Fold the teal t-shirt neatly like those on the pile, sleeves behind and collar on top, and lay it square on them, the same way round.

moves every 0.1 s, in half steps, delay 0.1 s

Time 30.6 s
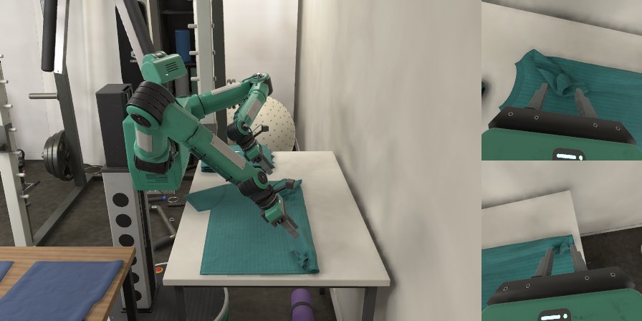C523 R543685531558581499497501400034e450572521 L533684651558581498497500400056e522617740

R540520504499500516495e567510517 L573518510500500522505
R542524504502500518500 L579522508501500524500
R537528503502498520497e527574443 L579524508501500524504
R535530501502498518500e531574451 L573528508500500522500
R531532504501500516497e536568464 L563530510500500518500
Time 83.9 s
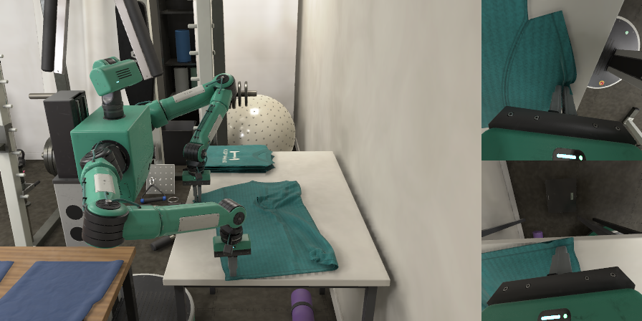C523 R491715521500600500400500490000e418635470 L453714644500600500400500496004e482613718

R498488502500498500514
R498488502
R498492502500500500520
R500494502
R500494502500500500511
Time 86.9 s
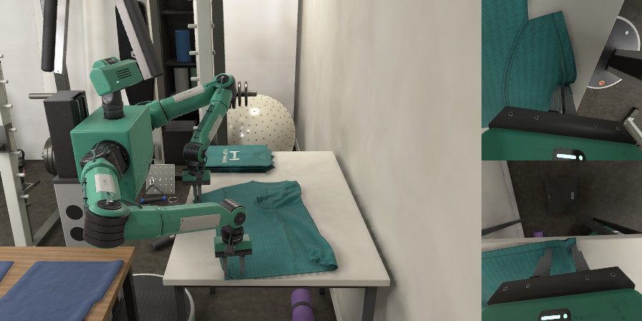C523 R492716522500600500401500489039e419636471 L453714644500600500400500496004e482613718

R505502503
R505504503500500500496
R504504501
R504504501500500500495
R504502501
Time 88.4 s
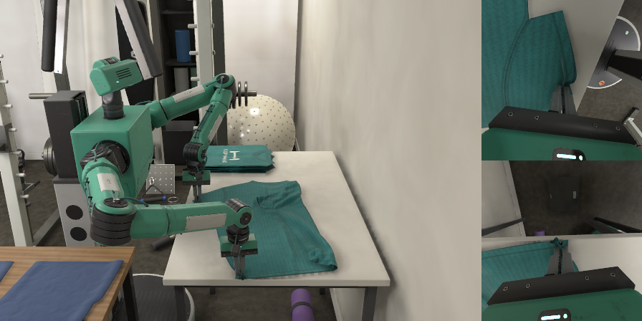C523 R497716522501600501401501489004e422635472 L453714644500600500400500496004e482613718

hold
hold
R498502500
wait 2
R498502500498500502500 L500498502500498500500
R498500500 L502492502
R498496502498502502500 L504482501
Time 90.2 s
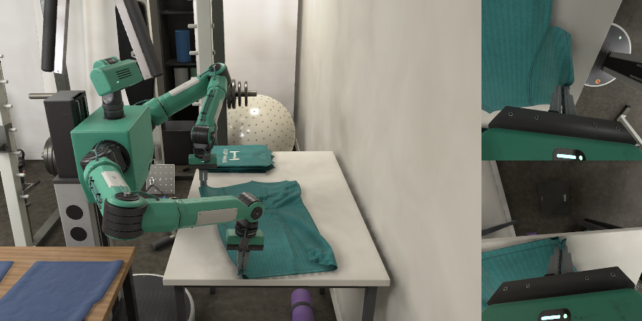C523 R498711522485599498402485490004e430632476 L462694644497600499400497493004e474602728

R507488503499500515500 L538460505500498508500e488498523
R506490501499500515500 L540466504498498509500e490500520
R506490501499500515500 L540470504498498509500e493504518
R507492503499500515500 L540474506498500511500
R507492503498500513500 L540478506500500510500
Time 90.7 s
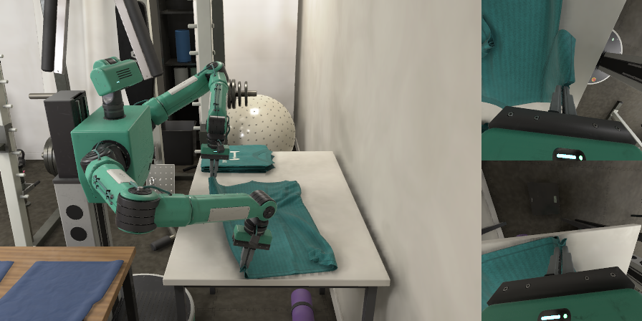C523 R500708522472596497404472490004e437631480 L473686645488599498401488492004e471603734

R509494502498500513500 L542482506500498512500
R509494502498500513500 L544482503498498513500
R509494504499500515500 L548484505498500513500
R511492504497500515500 L548484507498500513500e509514494
R511494502498500513500 L548486505499498515500e512514489
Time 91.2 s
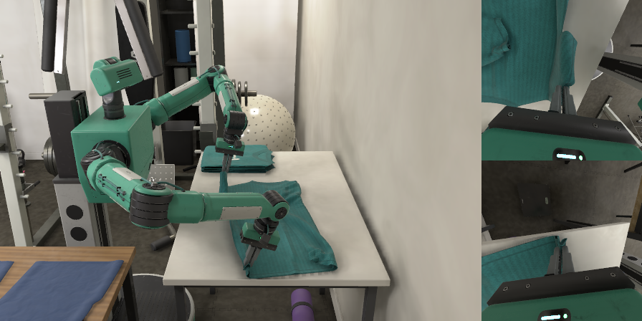C523 R503707523460592496409460491004e445631485 L485681647477597498403476492004e473607734

R511496502498500513500 L546488505499498515500e514516487
R509496502498500513500 L546492505498500513500e515520485
R509496504498500513500 L546496505498500513500e515520483
R509496504500500510500 L544500505498498513500e516520480
R509498502498500511500 L542502506500498512500
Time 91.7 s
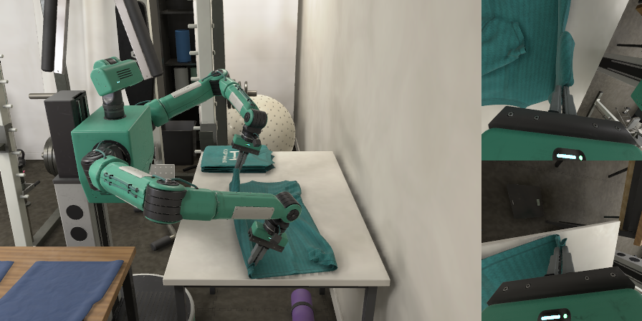C523 R506707523450587496414450491004e452631490 L498680648464593496407464491004e476611731

R509500502498500511500 L544506505500500510500
R509500504498500511500 L544510505498500511500
R509500502500500510500 L544512505498500511500
R509502502500500510500 L542514506498500511500
R507502503498500511500 L540516504500500510500e518526468
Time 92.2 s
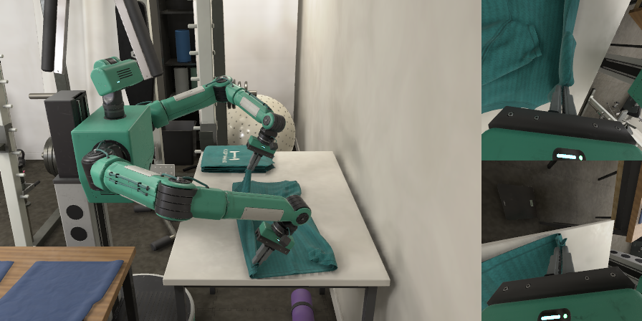C523 R509707523442581495419442492004e458633496 L510683649455589495411454491004e481618725

R507502503498500509500 L538518505500500508500e518522466
R507502503499500506500 L538516505499500506500e516520466
R506502501499500506500 L533518503499500506500
R504502501499498506500 L531522504499500506500
R506502501 L529526504499500506500
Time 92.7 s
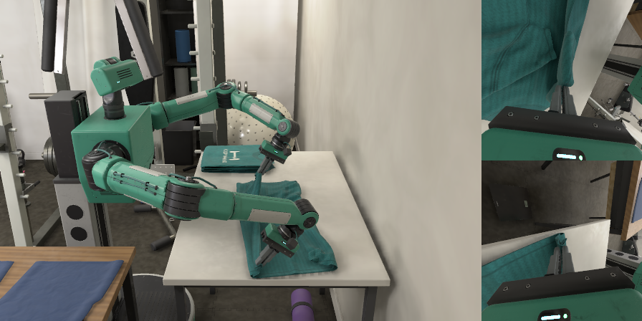C523 R512708523436577494423436492004e462635500 L520688650448585495415448492004e484624717

R507504503498500502500 L529530504499500504500
R507504503499500504500 L529534502499502504500
R504504501 L529538504
R504504501501500504500 L527540503499500504500
R504504501 L523536503e511528461
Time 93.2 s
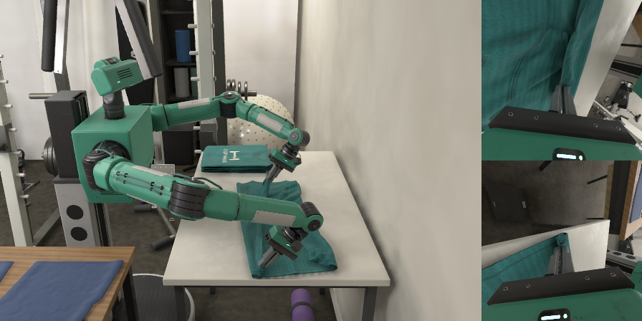C523 R514710523434575494426434492004e465637503 L529698651444583494418444492004e488633710

R503504504 L519530502500500502500e507524464
R500500502498500500500 L513520504
R500500500 L507514503
L503506504
R498498502
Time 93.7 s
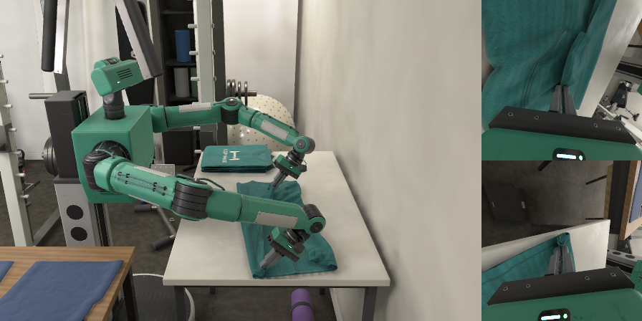C523 R515711523433574493426433493004e466638505 L532703651443582495418443492004e489636706

hold
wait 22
L500500500
R500498502 L502504502498500502500
R505498503502500500500 L504508501
R507498503 L504512501
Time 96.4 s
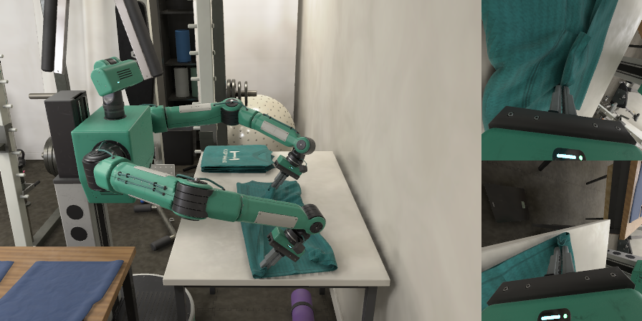C523 R515711524433574494426433493004e466638505 L533704651442582494419442492004e489638704

R505498503 L504512501
R505498503 L507510503
L505508503
R502498502 L502506502500500500510
L498502500500500500503
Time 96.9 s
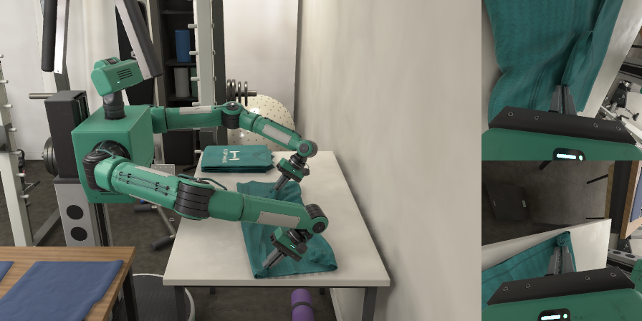C523 R517711524433574494426433492004e467639507 L535707651442581494419442492004e489640702

R496496501500500500508
R492494502 L494498501500500498508
R492492502500500500515 L492496502500500498517
R492492502 L492494502
R492494502500500500505 L493494504500500500505
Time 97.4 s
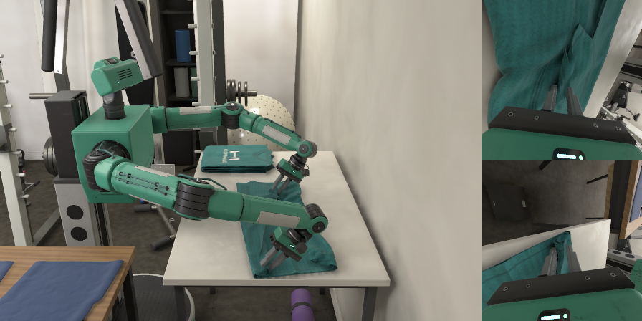C523 R516711524433574494426433492021e467639506 L534708651443582494418443493021e489640702

R492492502 L493494504
R494490501e507496507 L494494501
R498488502e506494509 L498492502
R504488501e509498513 L502488502
R509484502 L509484502
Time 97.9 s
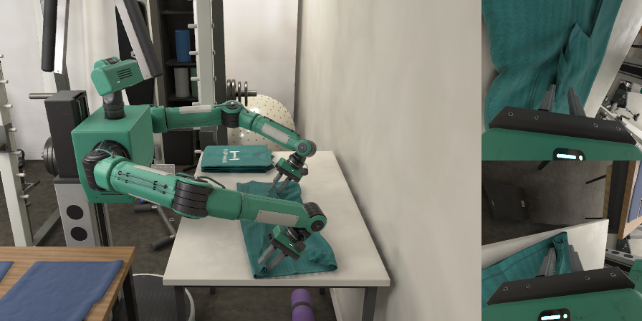C523 R516709524433574494426433492026e467637506 L534706651443582494419443492026e489639703

R511480502500500500503 L511478502500500500503
R511478504 L513476504
R513478504500500500503 L513474504500500500503
R511476502 L511472502
R509474502 L507472503
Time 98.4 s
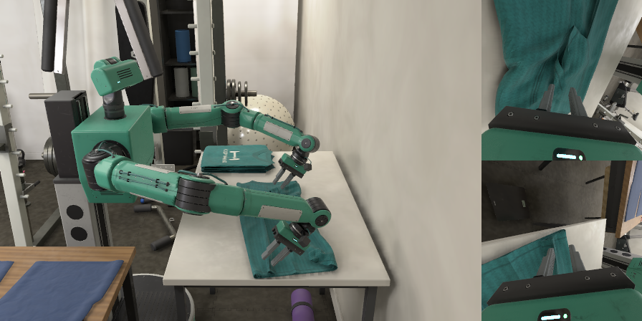C523 R519704524433574495426433492030e468635508 L537701651443582494419442492030e490638700

R504472501501496496500 L502468502501498496500e500478490
R502468502504494489503 L500466498504496489503e497470505
R500464500506490480500 L499460494506492480500e492460522
R500460500509486474500 L498458492507486474500e490450531
R500458500512484469500 L498454492508484470500e486444533
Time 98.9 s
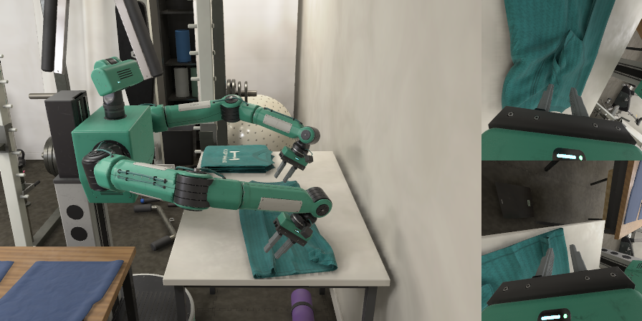C523 R521698524439579494422439487033e466631505 L539693650449586495415449488033e489631702

R500460500514484467503 L498456492510484467500e486446529
R500464500512484469500 L498460490508484468500e485450526
R500468500511486471500 L498466490509486472503
R500476500508490478500 L499474494506488478500
R500482500505494485500 L499482496503492485500
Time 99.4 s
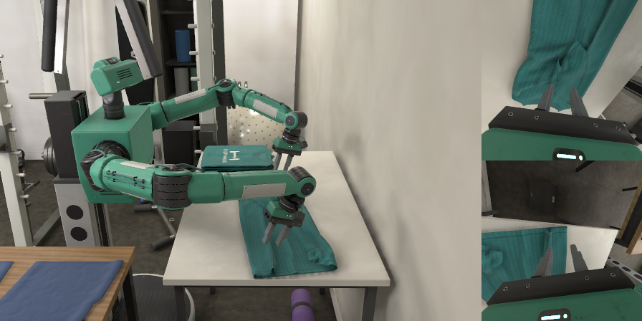C523 R521688523466594497411467468036e452624492 L539682647477597498407478472036e484614711

R498492502503496493500 L500490500
hold
R498498502 L498498502500500500500
hold
hold
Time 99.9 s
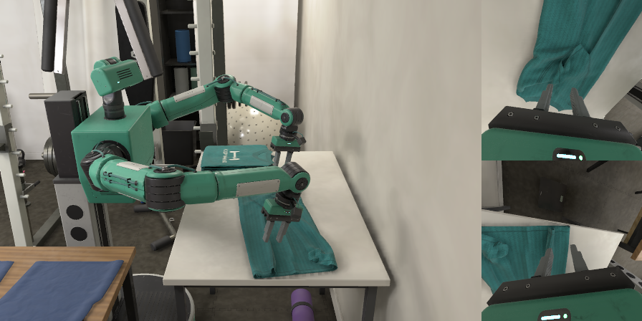C523 R522687524470596498411472465036e451624491 L539680647482598498407482469036e483612712

hold
B503502496
B510507485
B521514470
B532521455
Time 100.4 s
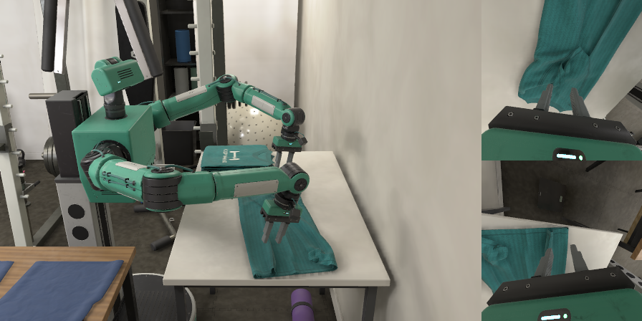C523 R520686520471596499409472469036e449624491 L543680642482598499405483473036e491612710

B541526442
B547529433
B551531429
B551531429
B548529432
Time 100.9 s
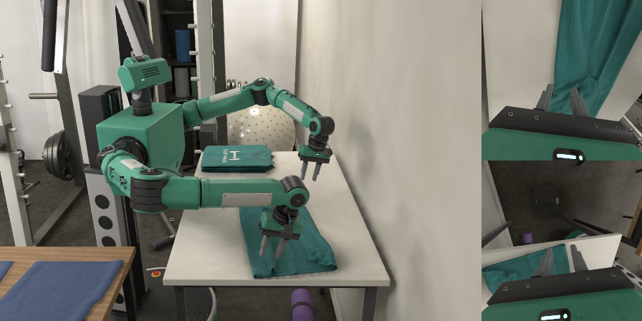C523 R517687500471595506405471492036e440624489 L568680613482598503402482496036e532612692

B542526440
B534521451
B524515465
B512508481
hold
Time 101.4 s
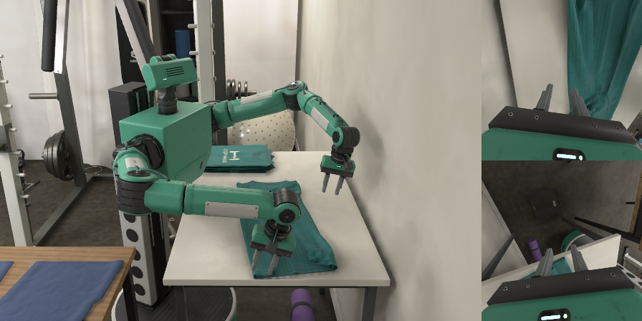C523 R511687487472595511404471507036e433624488 L580681591483598506402482512036e557612675

hold
hold
hold
hold
hold
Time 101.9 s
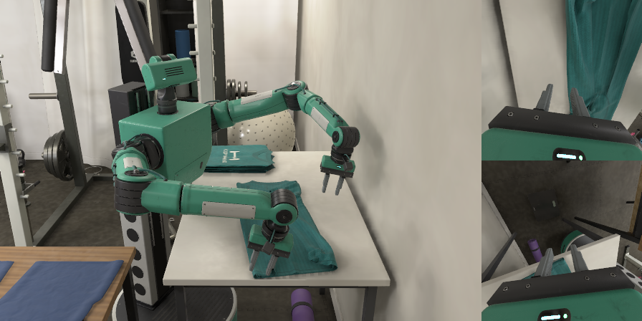C523 R511687487472595511404471507036e433624488 L579681591483598506402482512036e557612674

hold
hold
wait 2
R499498504500498500500 L498498500500498500500
R499498506500496498500 L497498496500496498500
R498498511499492496500 L498500490500492498500
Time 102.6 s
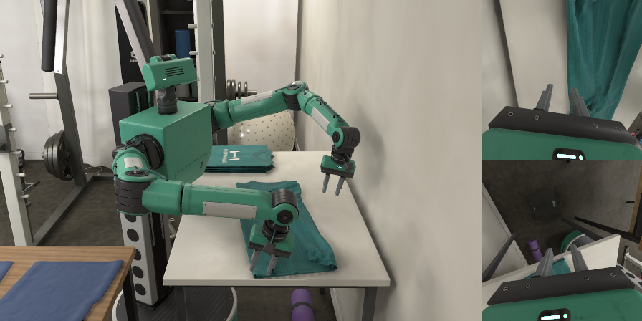C523 R511687488472596510404472506036e433624488 L579680591483598506402482511036e556612674

R496498513501488496500 L497502486499488496500
R497498517501484494500 L496502480497484496500
R498498519500480492503 L497502476497480495503
R498498521500476492500 L496502472499476494500
R498498523502476491500 L496502470499474494500
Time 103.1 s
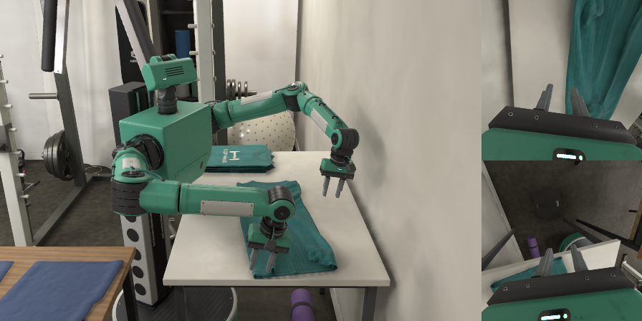C523 R510687491476597507403477492039e430624487 L579681585486599502401486497039e556612670

R497500525502474489500 L497504466496472493500
R497500527502472489500 L496506462496470493500e489498466
R497500527500470488500 L494504460498470492500
R498500529500468488500 L494504460498470492503
R498500529500468490503 L496506460496468493500
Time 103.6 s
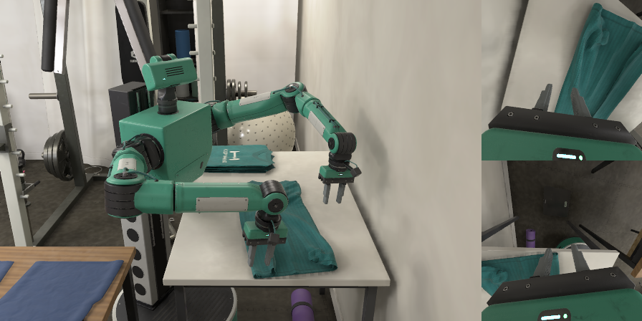C523 R510688497485599503406487467039e426625486 L578683575492600498405492471039e553611662

R498500529502468489500 L496506460496468493500
R498502529502468489500 L496506460496468491500
R498502529500470488500e489500498 L494506460496470491500e481500459
R497502527500472490500 L494506462496470493500
R499500527500472490500 L493506467499472494503
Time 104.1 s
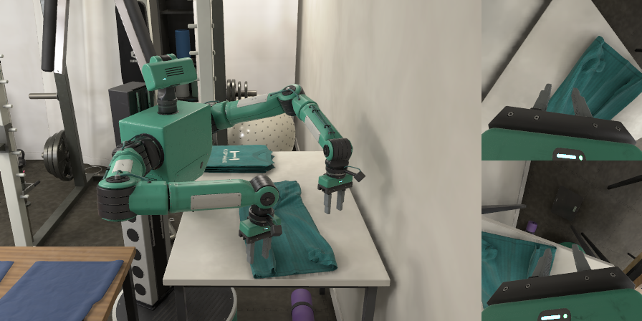C523 R510689504494600501419496442042e422625485 L577685564501600494416497445042e549611653

R501500524498474492500 L494508469499474494500
R500502522498476492503 L496506470496474493500
R498504523498476492500 L494508473496474493500
R498506523498476492500 L493510475497476495500
R500508522496474493500 L491514475497474495500e481508465
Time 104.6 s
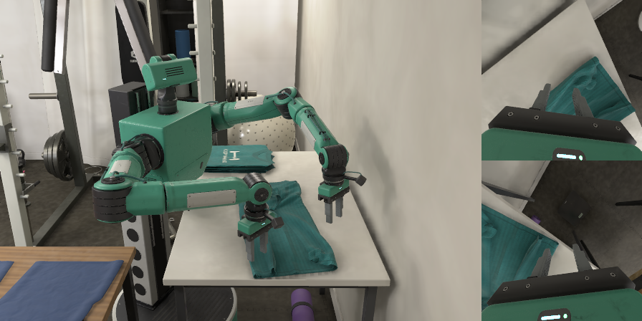C523 R510690509501600500433500426045e420627485 L576687556507600494431500428045e546612646

R500512522496474491500 L491516475497472495500
R500514522496472491500 L491516473499470494500
R498516523496470491503 L488518472499470494503
R501518524496470491500 L488522472496470493500e487534466
R501520524498470490500 L487524474496468493500e490542469
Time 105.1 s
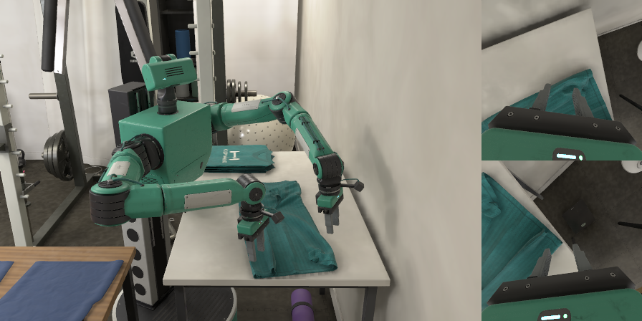C523 R510693515509600498454502411048e418629484 L574692548513599495451502413048e540614637

R501520524498470492500e498506498 L487524474497468495500e483540467
R500522522496468491500 L487522474497468495500e480538463
R500520520496470491500 L487522474496470493500e481540465
R498522521496472491500 L485522478497470495500e483546467
R500520520496474493500 L488522480497472495500e479540466
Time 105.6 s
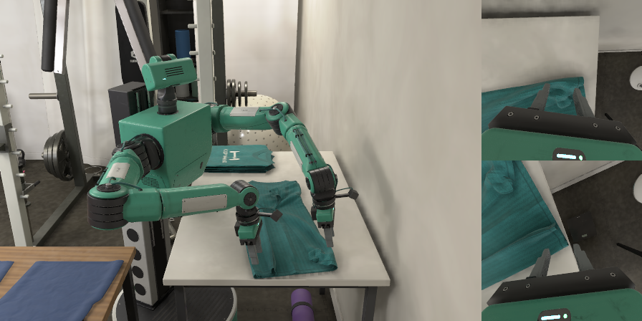C523 R510700521518598499483503402048e416632484 L571699540521598498481502402048e536625628

R500520520496474493500 L488520480497474495500e477540468
R501516516497478495500 L489518484499478494500
R501516514499480494500 L489516486499480496500
R498514513499484494500 L492512489497482496500e481532475
R498510511499488496500 L492510491498486498500e484534481
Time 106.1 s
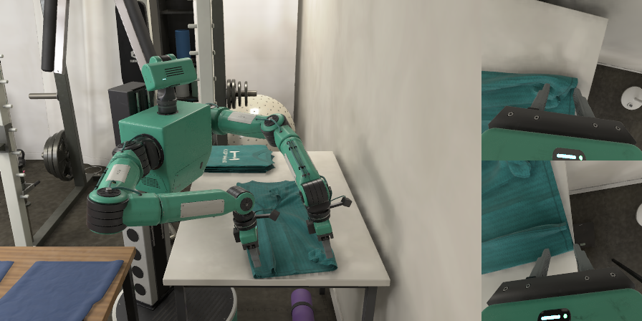C523 R511706525524597502504501400048e415634484 L568705534525597502503501400048e531633621

R500506508498492498500 L495506495500490498500
R502502508498494498500 L498502498500494498500
R499500504500496498500
L499500504
hold
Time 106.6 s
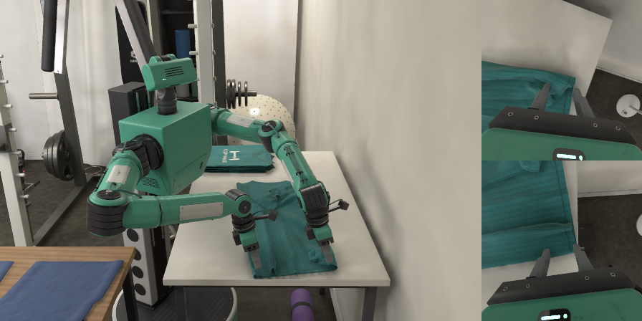C523 R510707526526597503510500401048e415635484 L568706533526597503510500401048e529635620

hold
R500500502500500500505 L499498504500500500505
R503510504 L501508506
R506522507500500500503 L504518509500500500507
R507528507 L504526511
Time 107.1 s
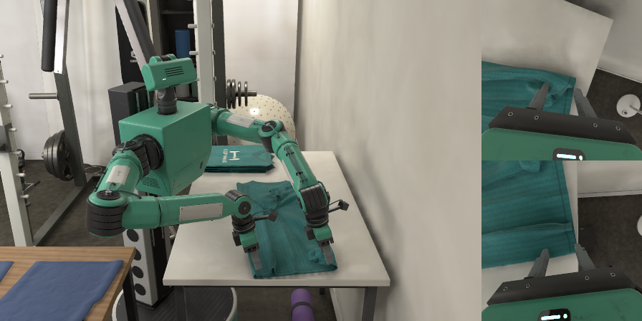C523 R511709526526597503510500401055e416636484 L568708533526597503510500401056e530637620

R507526507 L506524511
R505520505 L504520507
R503516504 L503514505
R503510504 L501508504
R501508504 L501506504
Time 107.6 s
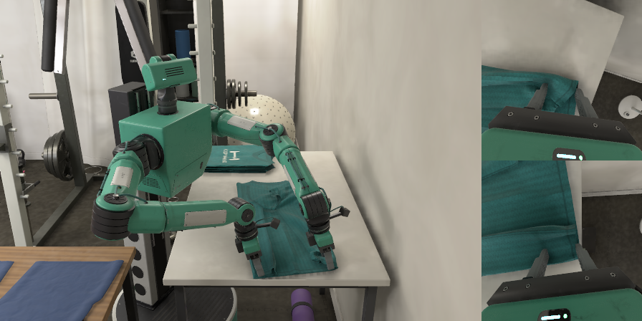C523 R512715527526597503510500401055e419638484 L569714534526597503510500401056e530640620

R500506502
hold
R500504502
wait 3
L501506504
hold
hold
